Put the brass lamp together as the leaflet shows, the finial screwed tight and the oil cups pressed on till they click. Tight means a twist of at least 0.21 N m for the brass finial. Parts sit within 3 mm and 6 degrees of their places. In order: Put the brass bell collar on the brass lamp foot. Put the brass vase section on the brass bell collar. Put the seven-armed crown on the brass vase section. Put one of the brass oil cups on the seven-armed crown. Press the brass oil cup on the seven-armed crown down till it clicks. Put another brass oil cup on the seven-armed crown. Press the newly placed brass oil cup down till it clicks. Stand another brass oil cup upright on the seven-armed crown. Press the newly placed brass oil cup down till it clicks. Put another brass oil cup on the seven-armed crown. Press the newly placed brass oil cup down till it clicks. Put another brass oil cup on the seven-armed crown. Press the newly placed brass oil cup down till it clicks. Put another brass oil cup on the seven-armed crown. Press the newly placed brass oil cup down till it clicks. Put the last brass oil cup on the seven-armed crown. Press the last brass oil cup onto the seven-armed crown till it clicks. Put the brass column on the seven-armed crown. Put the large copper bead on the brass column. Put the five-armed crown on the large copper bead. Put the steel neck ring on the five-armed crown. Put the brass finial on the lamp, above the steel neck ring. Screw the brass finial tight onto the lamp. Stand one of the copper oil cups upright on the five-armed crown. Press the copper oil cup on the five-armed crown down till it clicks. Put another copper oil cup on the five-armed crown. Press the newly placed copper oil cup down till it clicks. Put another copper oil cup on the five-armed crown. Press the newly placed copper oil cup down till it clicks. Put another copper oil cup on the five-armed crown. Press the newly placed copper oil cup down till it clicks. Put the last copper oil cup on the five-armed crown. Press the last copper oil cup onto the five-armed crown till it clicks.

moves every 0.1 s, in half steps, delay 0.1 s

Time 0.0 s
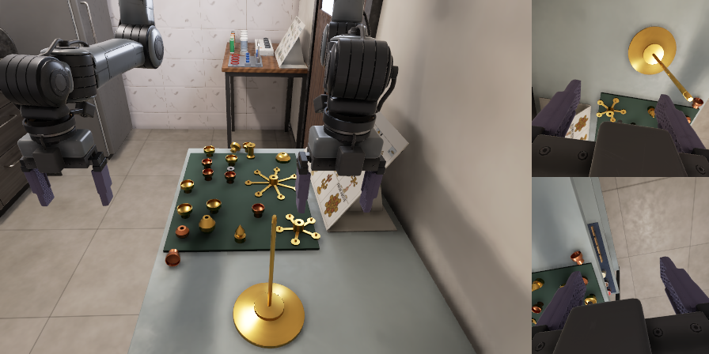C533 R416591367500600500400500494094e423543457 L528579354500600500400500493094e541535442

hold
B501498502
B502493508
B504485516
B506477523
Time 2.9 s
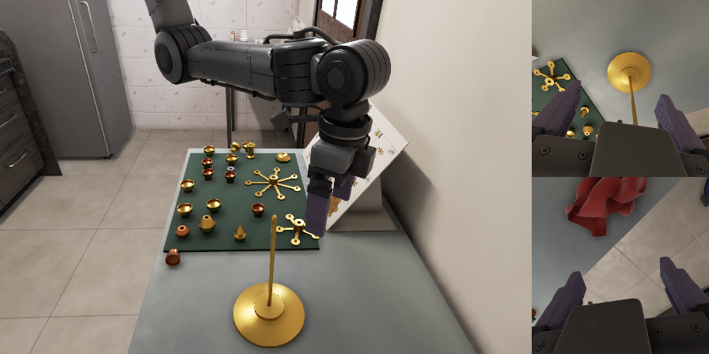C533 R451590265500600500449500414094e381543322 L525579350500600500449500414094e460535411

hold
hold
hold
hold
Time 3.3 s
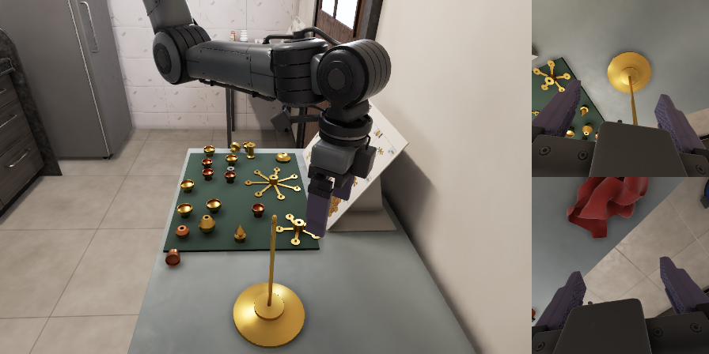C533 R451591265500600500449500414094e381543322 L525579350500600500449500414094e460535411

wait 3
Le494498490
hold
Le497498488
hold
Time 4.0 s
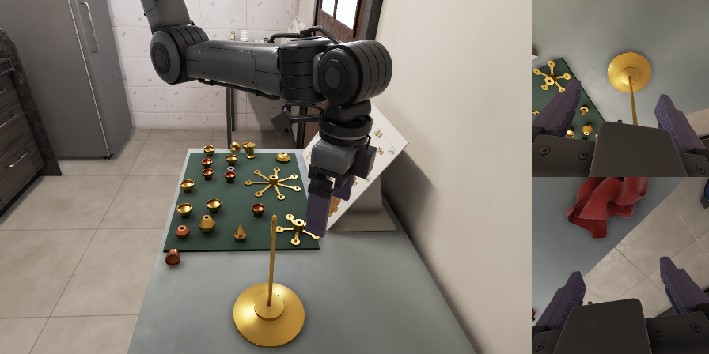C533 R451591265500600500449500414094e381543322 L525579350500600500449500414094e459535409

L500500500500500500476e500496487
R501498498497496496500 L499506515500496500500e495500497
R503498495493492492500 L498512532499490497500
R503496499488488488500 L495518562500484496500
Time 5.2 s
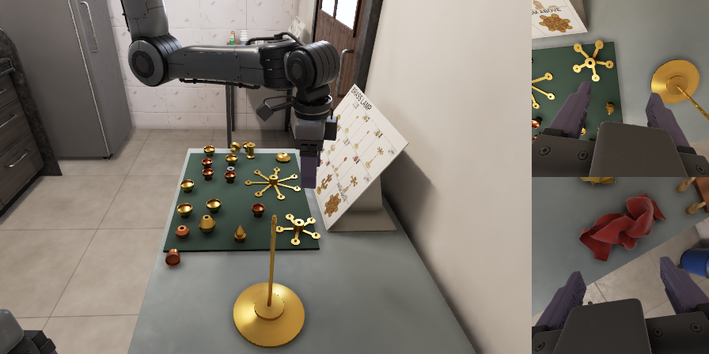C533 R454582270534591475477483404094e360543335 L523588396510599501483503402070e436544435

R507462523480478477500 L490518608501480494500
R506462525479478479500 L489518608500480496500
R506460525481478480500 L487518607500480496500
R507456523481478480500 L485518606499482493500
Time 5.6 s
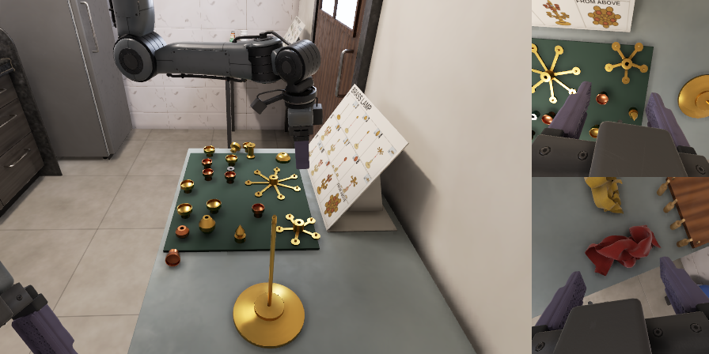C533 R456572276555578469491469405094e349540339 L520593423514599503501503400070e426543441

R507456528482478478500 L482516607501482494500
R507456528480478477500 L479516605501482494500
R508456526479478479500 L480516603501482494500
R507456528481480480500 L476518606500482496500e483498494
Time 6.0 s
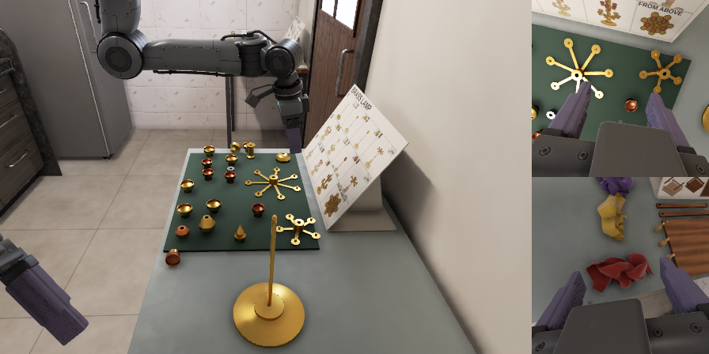C533 R457563282570564469500457410094e339537341 L517596444518598505513502401070e417542440

R506454529481478480500 L476516606500482496500
R505454531479478479500 L473514607500482496500
R504456529479478479500 L469516603502484496500
R506456529481478480500e470484497 L471516603502484496500
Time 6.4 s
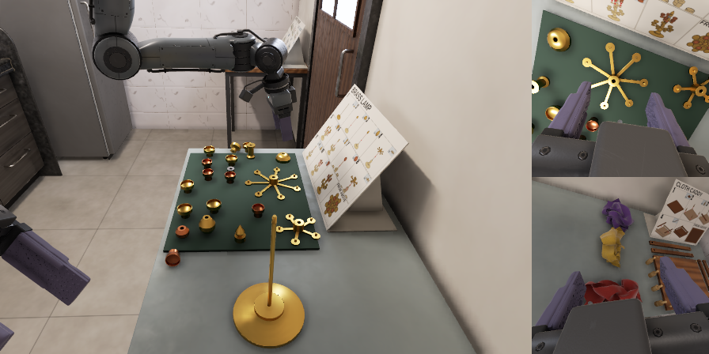C533 R459552289585546474507441420094e330533341 L510601471521598507528501404070e416542437

R504456529481478480500e473486496 L472516604500484496500
R503458530480478477500e473486492 L475514594500486496500
R502460532480478477500 L475514581502488496500
R503468530483480481500 L484514557502492496500
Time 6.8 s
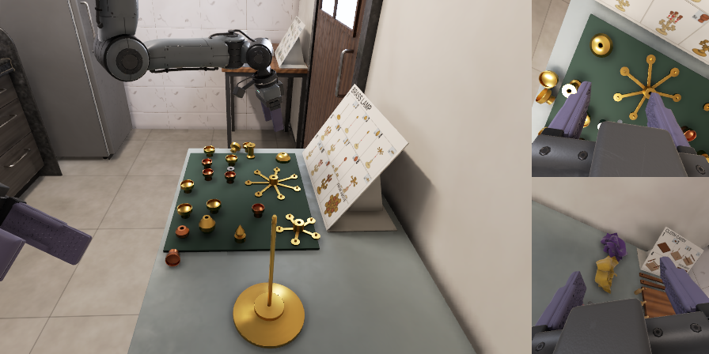C533 R459543295594530482509429430094e325530340 L505604490523597509537500407070e420543438

R503476526485484484500 L492514531501494498500
R501486516490488489500 L498508513
R498494513495492493500
R499498506495496496500 L500500500
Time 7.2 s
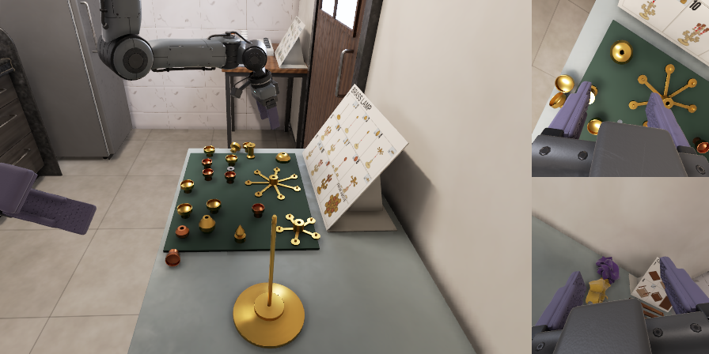C533 R460539300598518490508422438094e322529338 L503606496524597510540500408070e420543440

R501500503
R502500501500500500500
hold
hold
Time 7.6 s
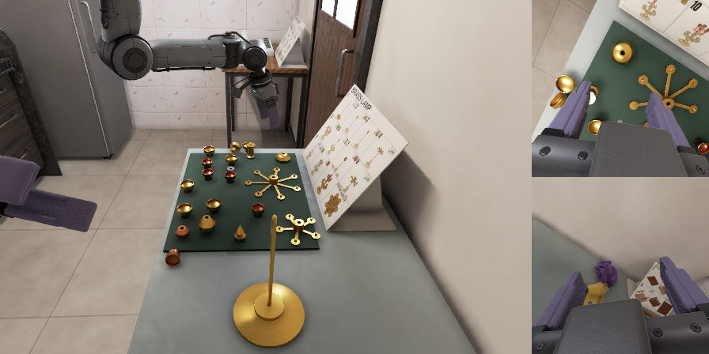C533 R460539301598517491508421439094e322529338 L504606496524597510540500408070e420543440

L504514502503500495500
L508530502507500486500
L507544503508500479500
L509554504509500476500
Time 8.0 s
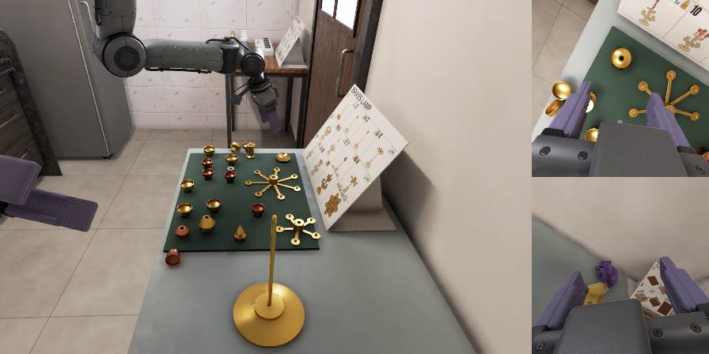C533 R460539301598517491508421439094e322529338 L505612497533594514540500408070e414541444

L513556504513500473500
L512556503514500471500
L509552504513500473500
L511548505511500477500
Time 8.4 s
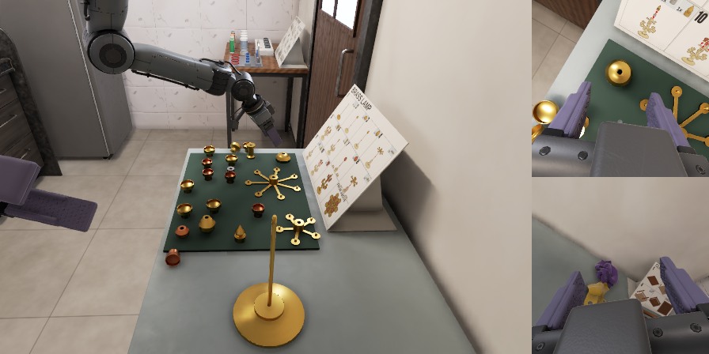C533 R460539301598517491508421439094e322529338 L507624498551583522540500408070e410540443

L509536504509500482500
L505522503506500487500
L502510501503500493500
L500504500
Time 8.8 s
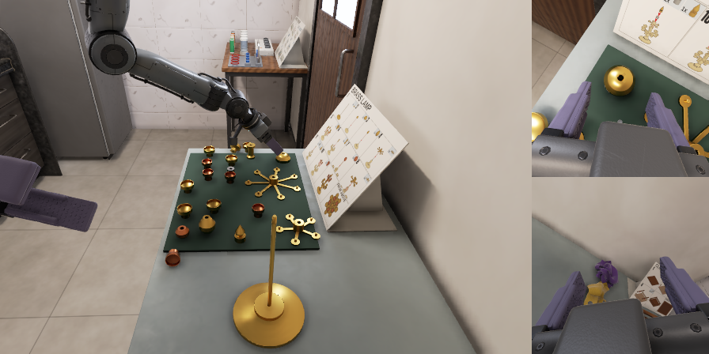C533 R460539301598517491508421439094e322529338 L509630498559577526540500408070e411541443

hold
L500500500
hold
L511512505
L527526513
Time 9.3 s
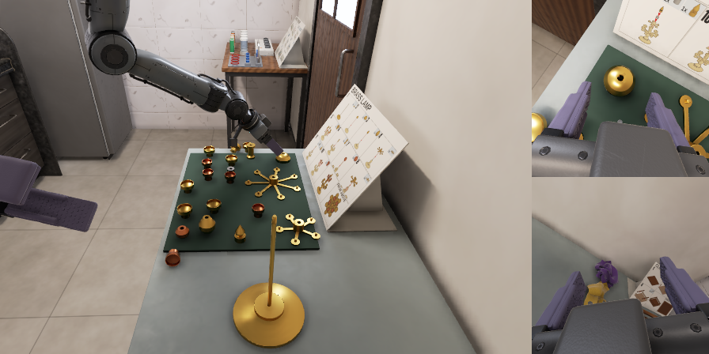C533 R460539301598517491508421439094e322529338 L509631499559577526540500408070e413541444

L537536515
L539540516
L530534512
L518522509
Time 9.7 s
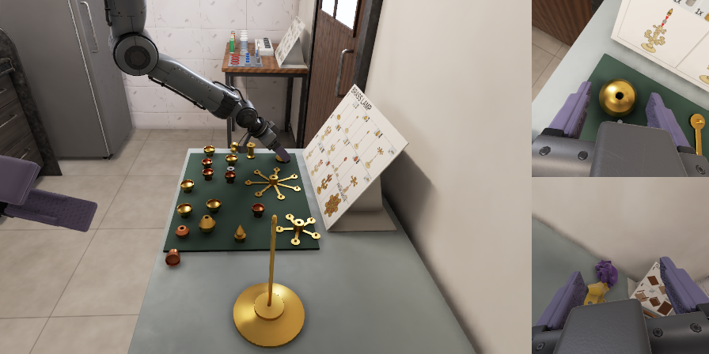C533 R460539301598517491508421439094e322529338 L518640502559577526540500408070e424542449

L507512503
hold
hold
L500500500500500500471
hold
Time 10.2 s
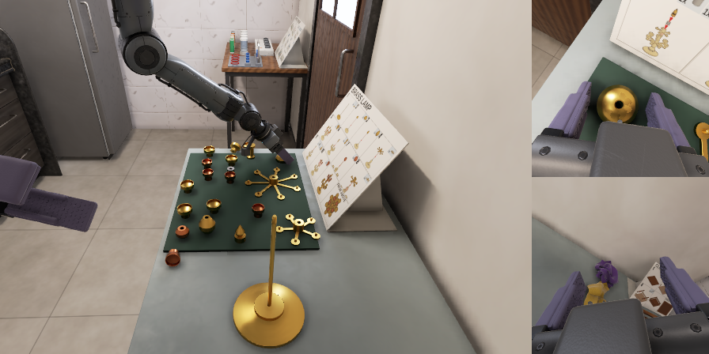C533 R460539301598517491508421439094e322529338 L519641502559577526540500408070e427542450

hold
hold
hold
L500500500
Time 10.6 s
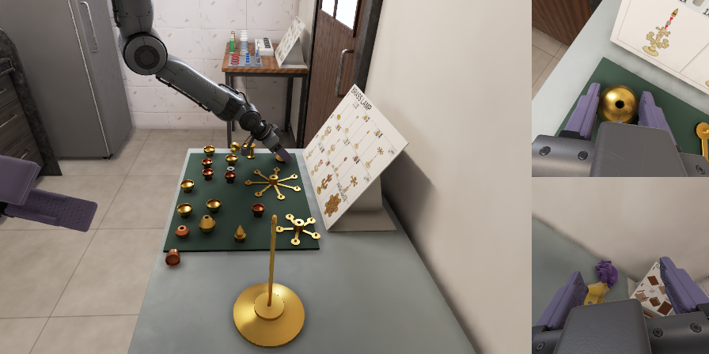C533 R460539301598517491508421439094e322529338 L519641502559577526540500408049e427542450

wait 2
L500486500500502500500
L500470496500508500500
L501458480500518500500
L500450462500528500500
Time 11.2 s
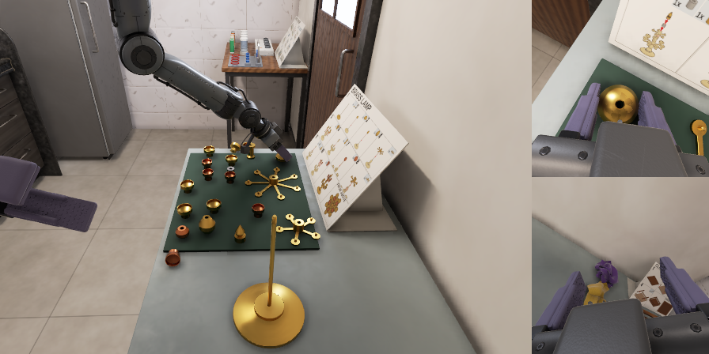C533 R460539301598517491508421439094e322529338 L518637501560577523536500407049e422542450

L500448445501534498500
L500450436501536498500
L498454426500538500500
L498454421498538499500
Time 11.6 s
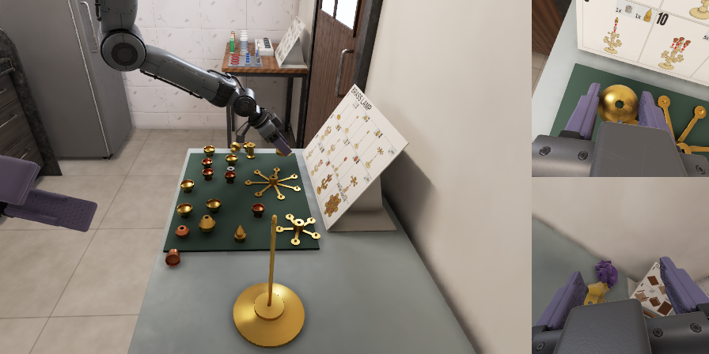C533 R460539301598517491508421439094e322529338 L518626489564577507511500401049e411539451

L499454420498538499500
L498456417500538500500
L496456416501538498500
L495458413499538497500
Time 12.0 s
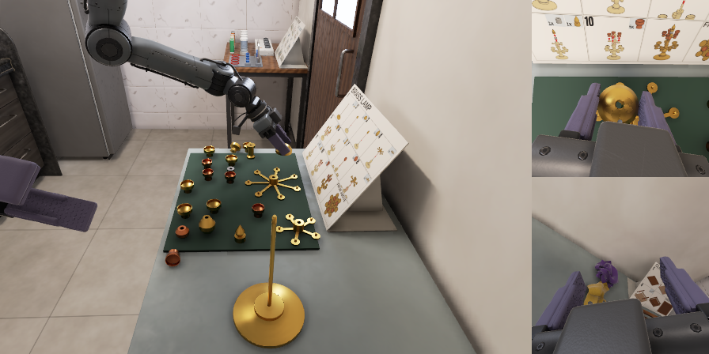C533 R460539301598517491508421439094e322529338 L517616470563577489482501402049e405537453

L494458411498538499500
L496458412500538500500
L495458409500538500500e502500505
L493460408498536499500
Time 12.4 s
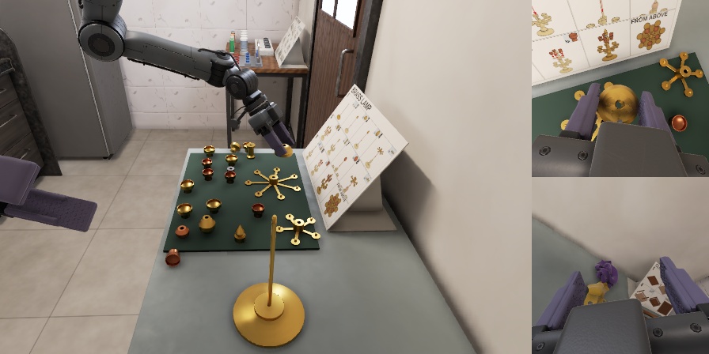C533 R460539301598517491508421439094e322529338 L515607451557577471454501411049e403536455

L493460408498536499500
L494458411500538500500
L493458408500538500490
L492458405498538499500
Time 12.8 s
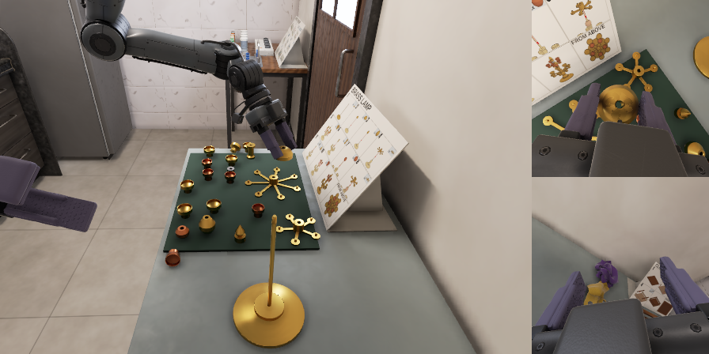C533 R460539301598517491508421439094e322529338 L513598430547577456431501427049e407536458

L492460405498538499500
L494458406500538500500e549512504
L494458406499536502500e556514498
L492458405499536502500e567508517
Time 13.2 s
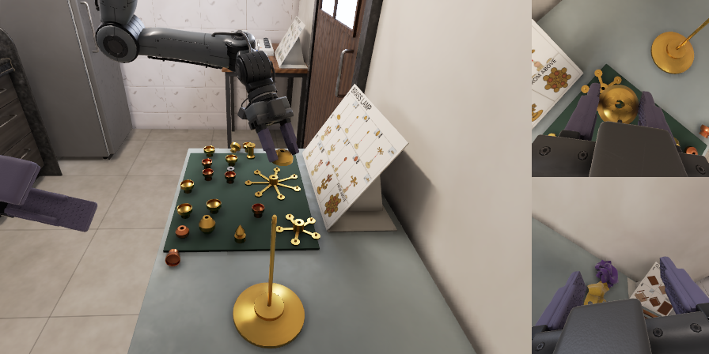C533 R460539301598517491508421439094e322528338 L511589409532577445413500450049e417539459

L491458407500538500500e585498545
L493460408498538499500e601488557
L493460408498538499500e614482548
L491460407500538500500e625478531
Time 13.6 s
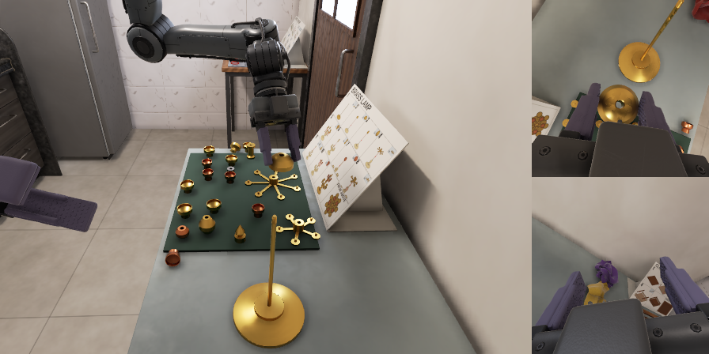C533 R460539301598517491508421439094e322528338 L508581388515577438403500477049e438537469

L491462407500538500500e631472514
L490464409497536501500e631466496
L491466412497536501500e628464479
L492470414500536500500e620462462
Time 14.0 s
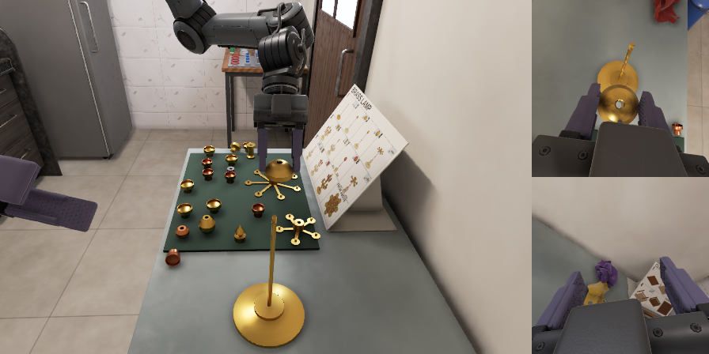C533 R460539301598517491508421439094e322529338 L505573368497577436400500505049e466530468

L496478420500536500500e605460448
L496486429499536502500e588462442
L495494445499534502500e570466447
L497496461498528499500e553470459
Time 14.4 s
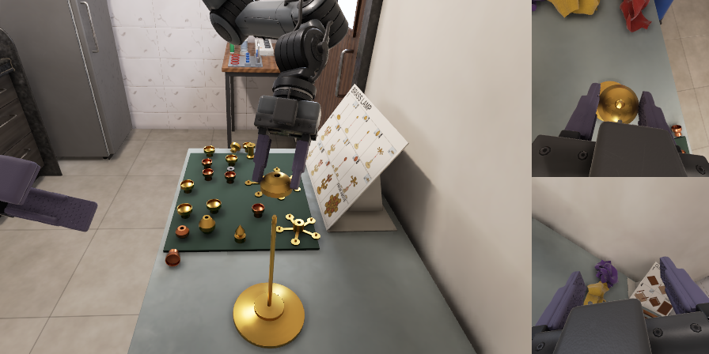C533 R460539301598517491508421439094e322528338 L503570351479577440406500533049e486522456

L499500479498518499500e534478476
L501504494500510500500e520486492
Le510492498
L503498499
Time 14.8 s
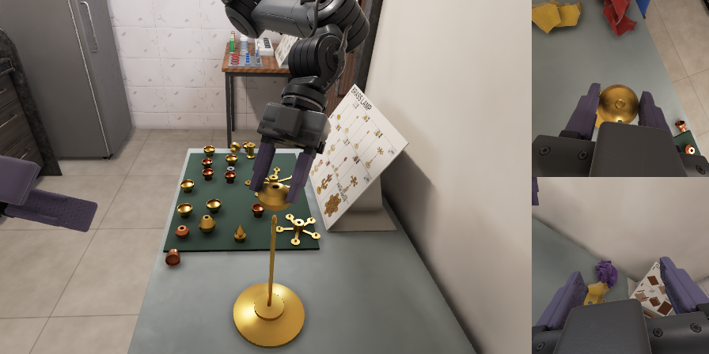C533 R460539301598517491508421439094e322529338 L503570347471577443410500544049e491519452

hold
hold
L501518503
L500538504
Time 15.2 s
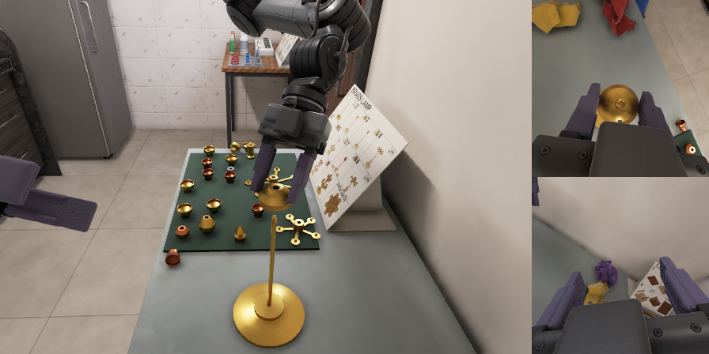C533 R460539301598517491508421439094e322528338 L503573348471577443410500545049e490519452

L498540504
L502530501
L504520500
L502512501
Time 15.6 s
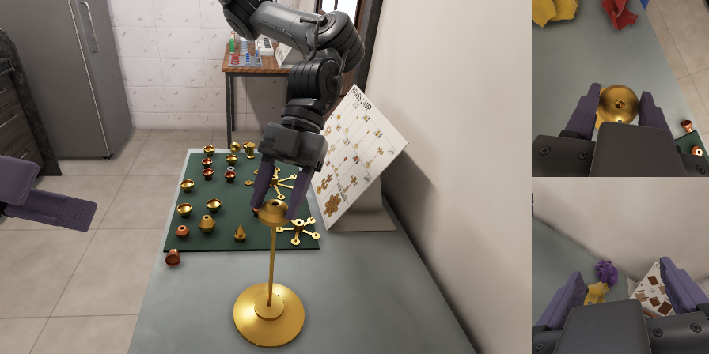C533 R460539301598517491508421439094e322528338 L503579348471577443410500544049e489521452

L500508500
L498502499
hold
hold
L500526500
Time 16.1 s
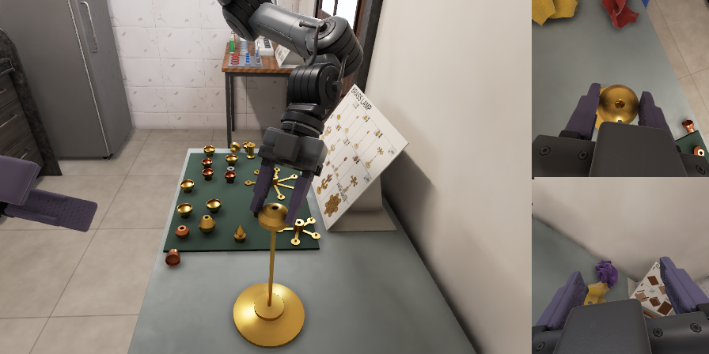C533 R460539301598517491508421439094e322528338 L503581348472577443410500544049e488521452

L500556500
L500578500
L501586498
L501592498
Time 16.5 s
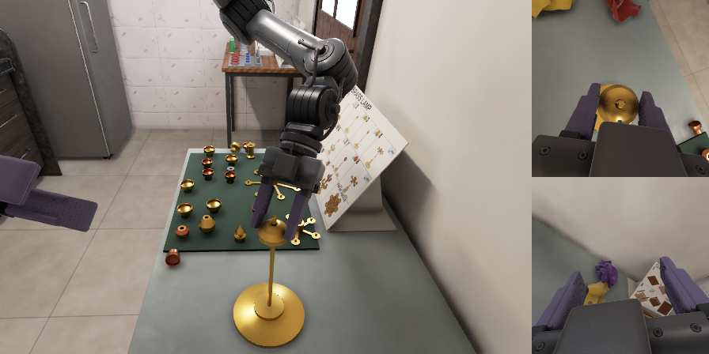C533 R460539301598517491508421439094e322528338 L503594348471577443410500545049e486524448

L501590498
L501590498
L501590498
L501588498
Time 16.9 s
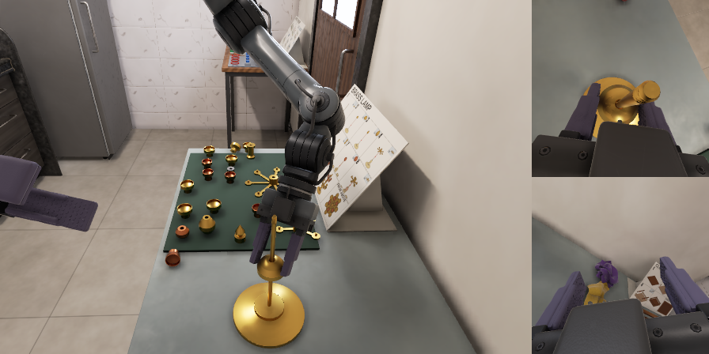C533 R460539301598517491508421439094e322528338 L503615348471576442410500545049e484527438

L501582498
L501566498
L499546497
L496532498
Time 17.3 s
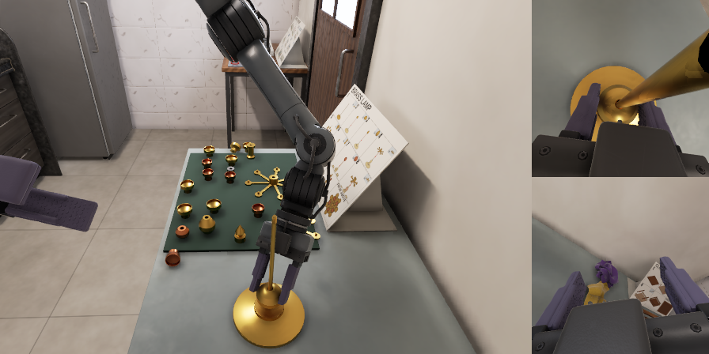C533 R460539301598517491508421439094e322528338 L503632348471577442410500544049e483526421

L499522497500500500513
L501510498
hold
hold
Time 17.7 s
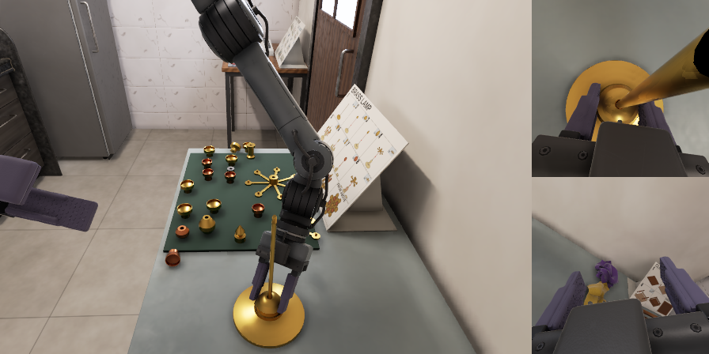C533 R460539301598517491508421439094e322528338 L503636348471576442410500545049e483523410

hold
hold
hold
hold
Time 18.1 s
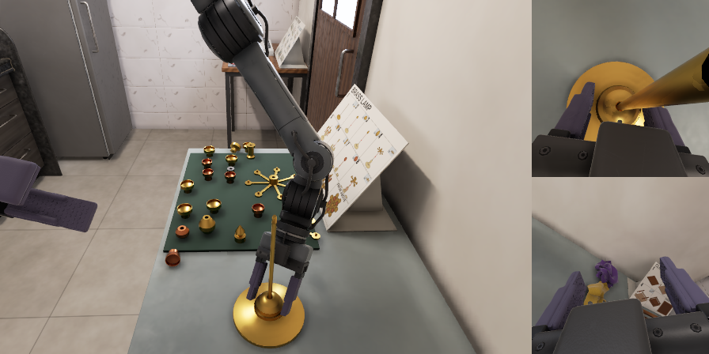C533 R460539301598517491508421439094e322528338 L503636348472577442410500544062e482523411

hold
L508492520e509512555
L517484539e515516594
L515484552
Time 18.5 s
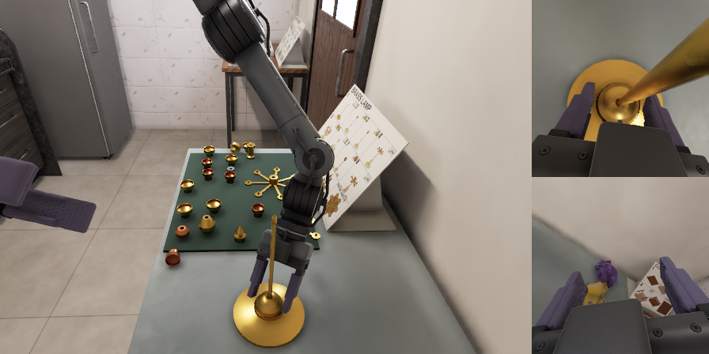C533 R460539301598517491508421439094e322529338 L505634352472577443410500544062e484525421

L501486545500500500497
L479486559
L461484581
L453482595
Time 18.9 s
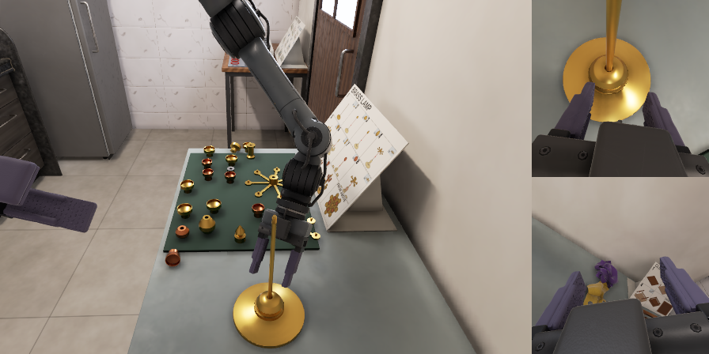C533 R460539301598517491508421439094e322528338 L501631366472577443410500544062e481528445

L450482591
L448484590
L445486591
L442490590
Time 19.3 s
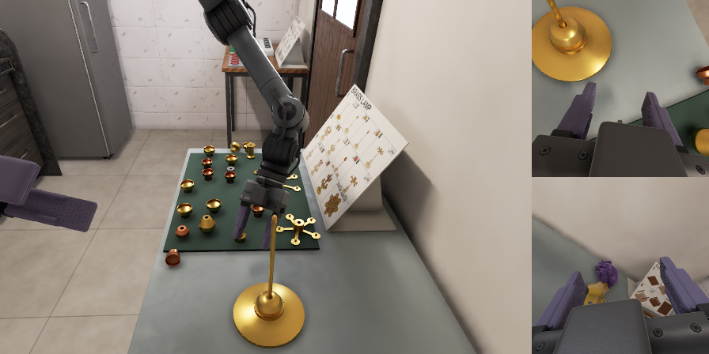C533 R460539301598517491508421439094e322528338 L490627387472577443410500544059e473525470

L439494586
L435500584
L436504583
L440506571
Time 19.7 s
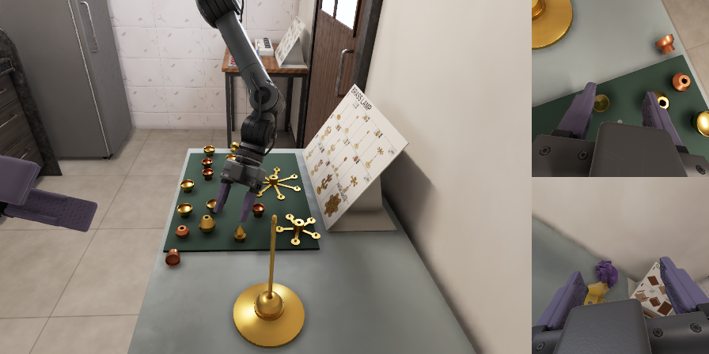C533 R460539301598517491508421439094e322528338 L476627406472577443410500544059e465519487

L449508556
L467508533
L481508513
L492506503
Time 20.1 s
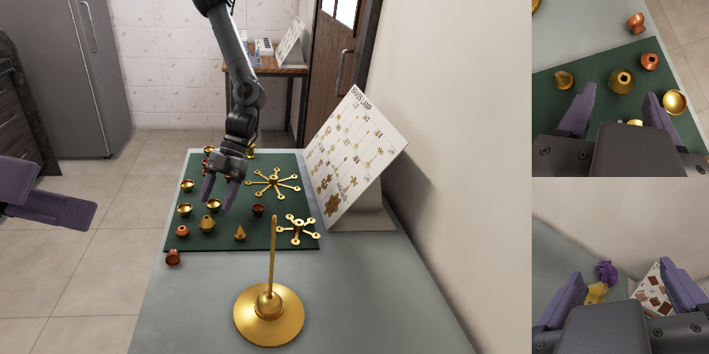C533 R460539301598517491508421439094e322528338 L468628414472577442410500544059e461516492

hold
hold
hold
L493516486
L487532472
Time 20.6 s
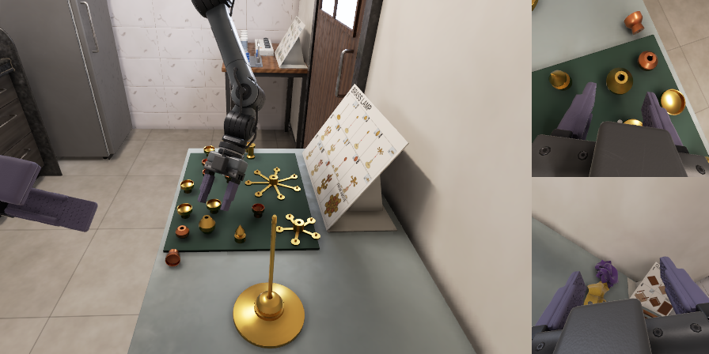C533 R460539301598517491508421439094e322528338 L467629414472577443410500544059e461517491

L482540463
L485540466
L488530474
L493518483
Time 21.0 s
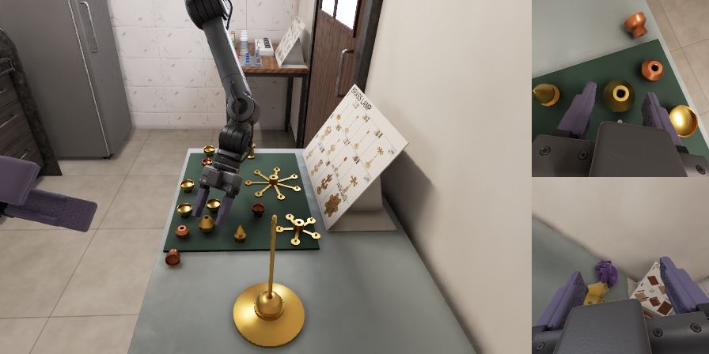C533 R460539301598517491508421439094e322528338 L464638406471577442410500544059e459524483

L498508495
hold
hold
L500500500500500500472
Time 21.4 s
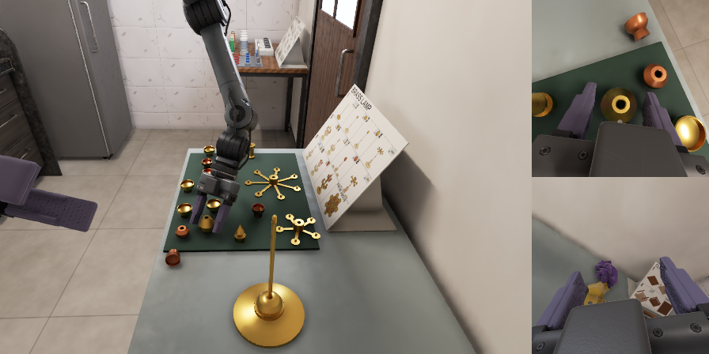C533 R460539301598517491508421439094e322528338 L463639405472577443410500544059e459525482

hold
hold
hold
hold
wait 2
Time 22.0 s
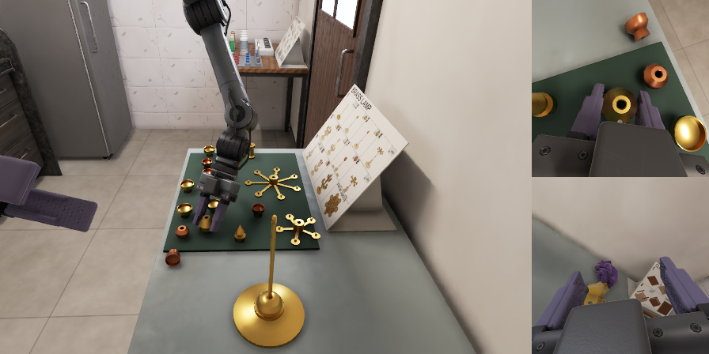C533 R460539301598517491508421439094e322528338 L463639405472577443410500544041e459525482

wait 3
L501486498
L505468494
L518450482
L528436469
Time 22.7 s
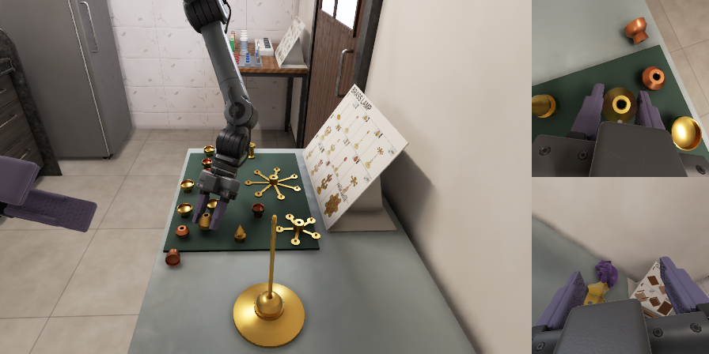C533 R460539301598517491508421439094e322529338 L464635404472577443410500544041e460523485

L535426459
L538422454
L539422450
L540422448
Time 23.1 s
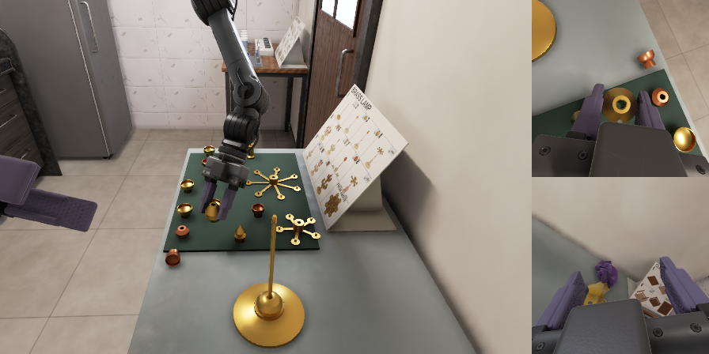C533 R460539301598517491508421439094e322528338 L472619395472577443410500544041e465519487

L541424446
L542428445
L542430440
L541432438
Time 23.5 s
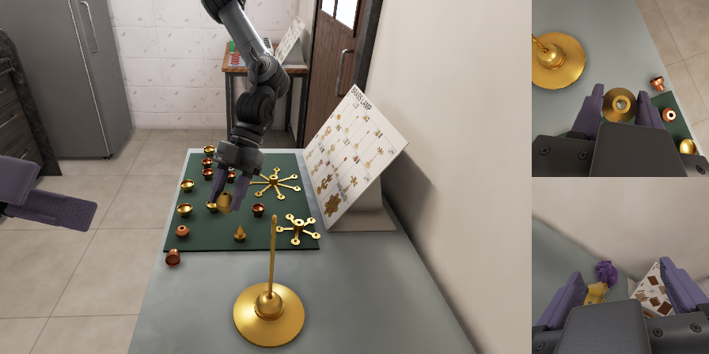C533 R460539301598517491508421439094e322528338 L481602383472577443410500544041e473518483

L541432438
L543434438
L544436435
L544436435
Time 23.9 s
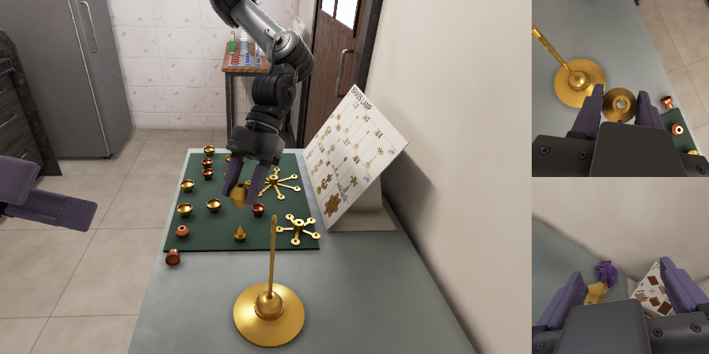C533 R460539301598517491508421439094e322528338 L491586367472577443410500544041e481519472

L543438434
L542440436
L537446442
L530458455
